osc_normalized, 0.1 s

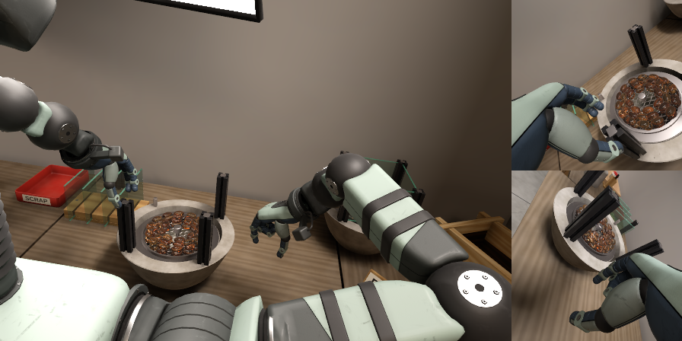R 393 -283 1018, 1 0 -100, 51 86 0, 30, tips 13 10 105, 12 69 105, 5 36 62, -8 34 55. L 383 3 1095, 0 -25 -97, -100 0 0, 46, tips 12 -10 104, 20 -69 106, 6 -69 105, -8 -34 55. Base. Camera -181 -263 1490, 88 4 -47, 10 -99 11

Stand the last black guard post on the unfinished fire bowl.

[0.000, 0.000, 0.000, 0.000, 0.000, 0.000, 0.23, 0.000, 0.000, 0.000, 0.000, 0.000, 0.000, 0.000, 0.000, 0.000, 0.000, 0.000, 0.000, 0.114, 0.057, 0.005, 0.062, -0.019, -0.038, -0.16, 0.000, 0.000, 0.000, 0.000, 0.000, 0.000, 0.000, 0.000, 0.000, 0.000, 0.000, 0.000, 0.000, 0.000, 0.000]
